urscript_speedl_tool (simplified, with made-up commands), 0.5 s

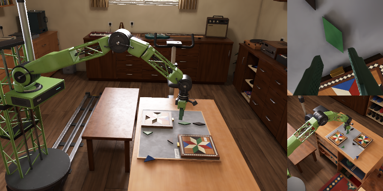R 259 779 1353, -1 100 0, -28 0 -96, 44. Base. Camera 831, 1 42 91, 100 -2 0

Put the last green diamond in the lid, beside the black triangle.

speedl(in_tool([0.024, 0.004, 0.022, -0.01, 0.00, 0.25]), a=5)
rq_move(147)
set_base([0.000, 0.000, 0.000])
